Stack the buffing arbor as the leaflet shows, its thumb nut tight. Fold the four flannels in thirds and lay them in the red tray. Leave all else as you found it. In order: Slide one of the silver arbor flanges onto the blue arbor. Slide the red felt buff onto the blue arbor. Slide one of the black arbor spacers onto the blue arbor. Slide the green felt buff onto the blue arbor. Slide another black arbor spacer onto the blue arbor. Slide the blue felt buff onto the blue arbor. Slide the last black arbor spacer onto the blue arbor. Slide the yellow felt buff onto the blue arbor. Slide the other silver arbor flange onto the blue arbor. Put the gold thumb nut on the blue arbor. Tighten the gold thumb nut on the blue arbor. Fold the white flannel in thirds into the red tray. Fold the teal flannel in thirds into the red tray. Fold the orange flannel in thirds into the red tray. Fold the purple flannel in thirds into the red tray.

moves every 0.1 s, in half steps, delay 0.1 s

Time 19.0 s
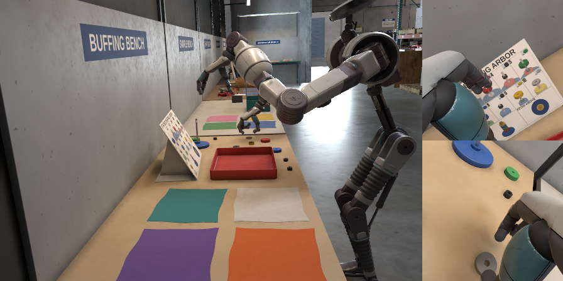C514 R554638832500600500401500510032t524523636i523595640m509554593e683596882 L504556713500600500599500490119t522514652i530370654m506370654e580568631

Rt500501498i500498496
R500502502t501500499
Ri501498497
R500502502i500500499
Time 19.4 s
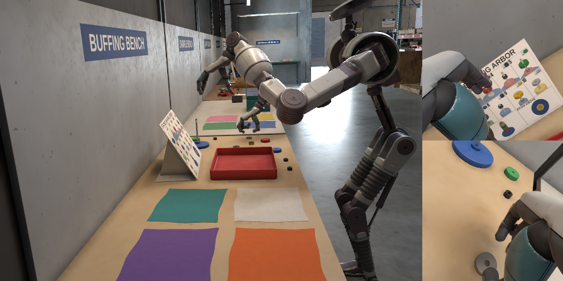C514 R554639833500600500401500510029t524524634i524592636m509554593e683596882 L504556713500600500599500490119t522514652i530370654m506370654e580568631

R500502502
Rt499500500
R502502500
R502502500
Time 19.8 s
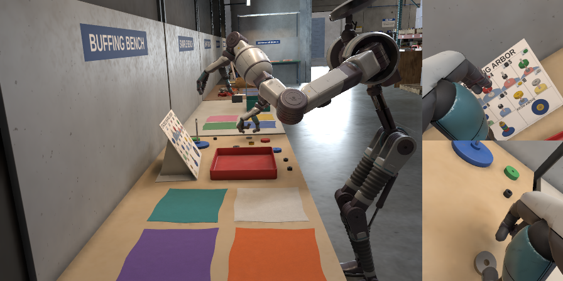C514 R554639833500600500401500510029t524524634i524593635m509554593e683596882 L504556713500600500599500490119t522514652i530370654m506370654e580568631

R500502502
R500502502
R500502502
hold
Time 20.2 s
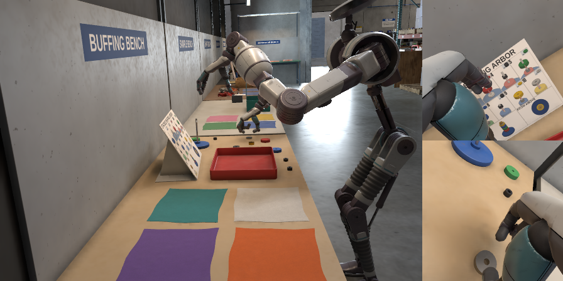C514 R554640833500600500401500510029t524524634i524593635m509554593e684596882 L504556713500600500599500490119t522514652i530370654m506370654e580568631

R500502502
hold
R500504502
hold
hold
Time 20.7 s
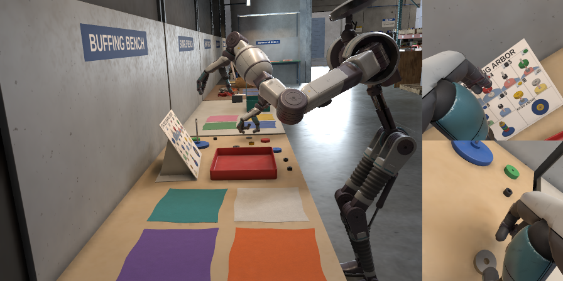C514 R554640834500600500401500510029t524524634i524593635m509554593e684596882 L504556713500600500599500490119t522514652i530370654m506370654e580568631

hold
R500502502
hold
hold
hold
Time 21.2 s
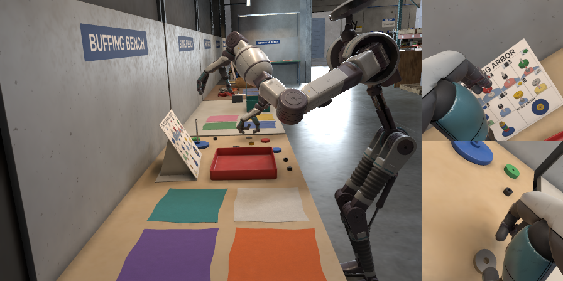C514 R554640834500600500401500510029t524524634i524593635m509554593e684596882 L504556713500600500599500490119t522514652i530370654m506370654e580568631

hold
R502506500
R502510500500500498500
R500512500
R500510502
R500512502
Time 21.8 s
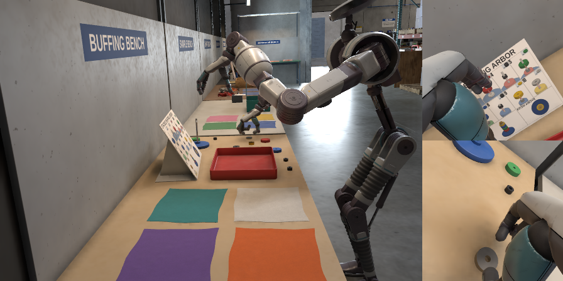C514 R554642834501600500401501510029t524524634i524593635m509554593e684597882 L504556713500600500599500490119t522514652i530370654m506370654e580568631

R502512500
R500512500
R500512500
R500510500
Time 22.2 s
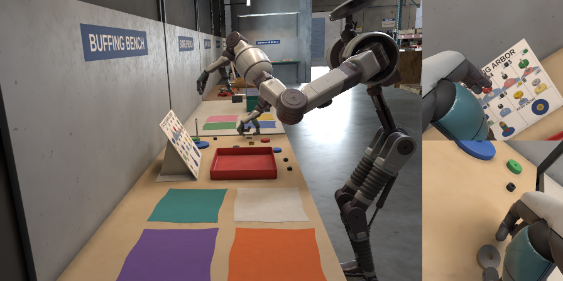C514 R554645834501600500401501510029t524524634i524593635m509554593e685598881 L504556713500600500599500490119t522514652i530370654m506370654e580568631

R500508500
R500506500
R500506500
R500506500
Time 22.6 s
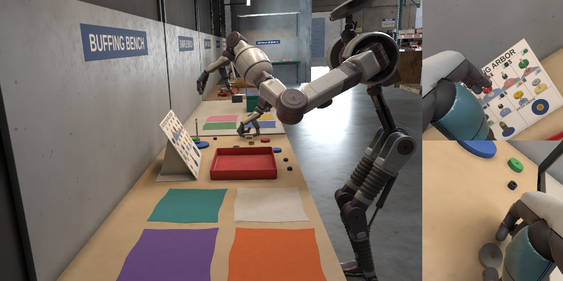C514 R555646834501600500401501510029t524524634i524593635m509554593e685598881 L504556713500600500599500490119t522514652i530370654m506370654e580568631

R500506500
R500506500
R500506500
R500506500
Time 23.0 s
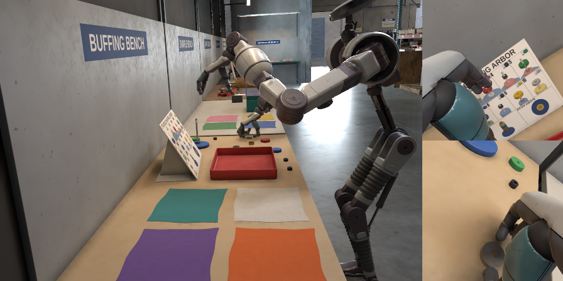C514 R554647834501600500401501510029t524524634i524593635m509554593e685598880 L504556713500600500599500490119t522514652i530370654m506370654e580568631

R500506500
R500506500
R502508500
R500500500
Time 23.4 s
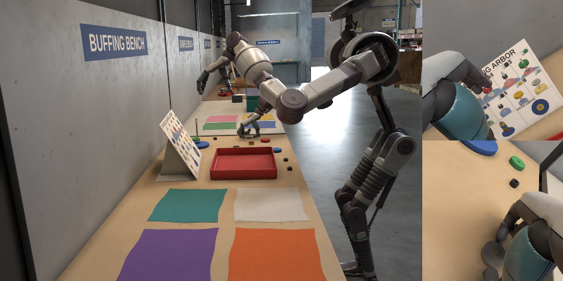C514 R554648834500600500401500510029t524524634i524592635m509554593e685599880 L504556713500600500599500490119t522514652i530370654m506370654e580568631

hold
R500500500
hold
hold
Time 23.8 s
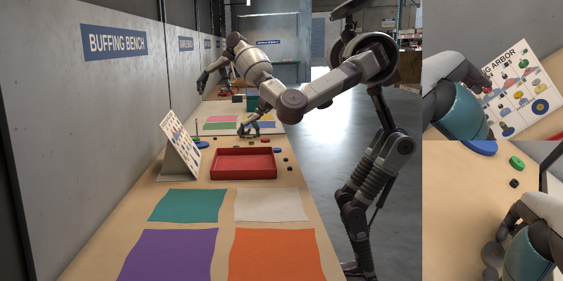C514 R554648834501600500401501510029t524524634i524593635m509554593e685599880 L504556713500600500599500490119t522514652i530370654m506370654e580568631

hold
Rt500502499i500497500
Rt500504500i500495500
Rt500504500
Rt500505500i501495500
Ri501495500
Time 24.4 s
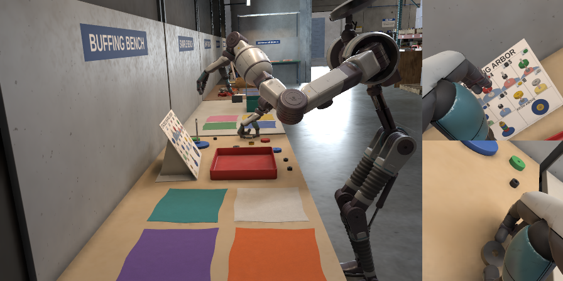C514 R554648834501600500401501510022t524528633i525587635m509554593e685599880 L504556713500600500599500490119t522514652i530370654m506370654e580568631

Rt500503500i501495500
Rt500498500i500499500
Rt500501499i500498499m500500497
R500502500m500499496
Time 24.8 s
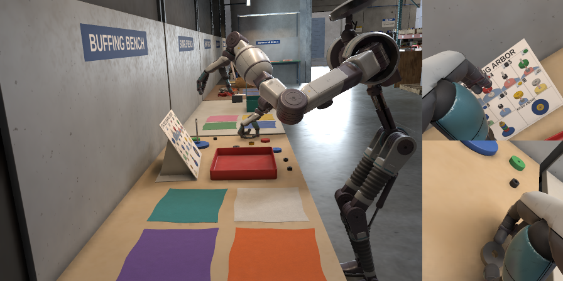C514 R554648834501600500401501510021t524528633i526585635m509555593e685599880 L504556713500600500599500490119t522514652i530370654m506370654e580568631

Rt500504499i500497499m500499496
R500504500m500500496
Ri501496499m500500496
Rm500500496
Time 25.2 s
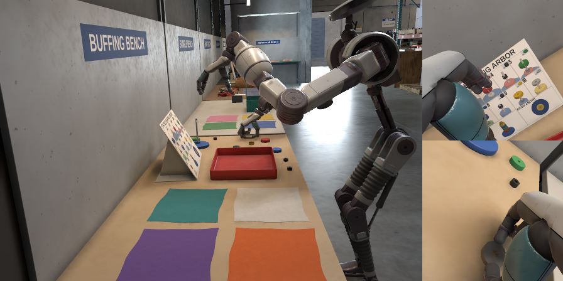C514 R554648834501600500401501510019t524530633i525585635m509554587e685599880 L505556713500600500599500490119t522514652i530370654m506370654e580568631

Rt501502500m500500496
hold
Rm500501497
hold
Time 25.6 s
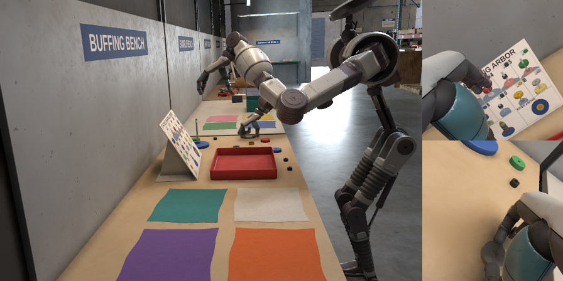C514 R554648834501600500401501510019t524531633i526585635m509555582e685599880 L504556713500600500599500490119t522514652i530370654m506370654e580568631

hold
R500498500
R500494500
R500490500
R500488500t500503499m500500499
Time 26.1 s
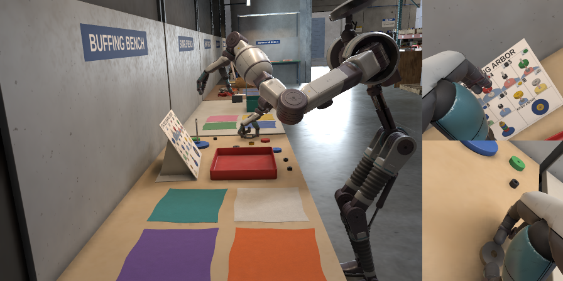C514 R554647834501600500401501510018t525531634i526583634m509555581e685599880 L504556713500600500599500490119t522514652i530370654m506370654e580568631

R500484500t500504499i500497500
R500480500
R500478500
R500480500t500504499i500496499
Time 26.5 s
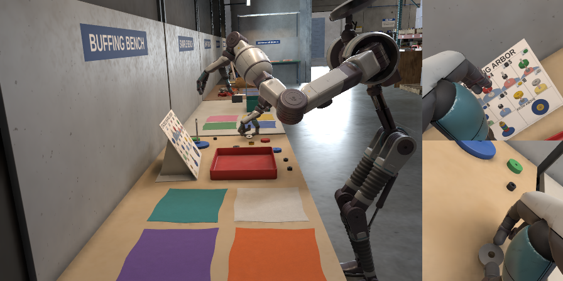C514 R555644834501600500401501510017t525531634i526583635m509555580e685597881 L504556713500600500599500490119t522514652i530370654m506370654e580568631

R500488500
Rt500502499i501497499
Rt500499501i500500501m500499512
Rt499502501i500497501
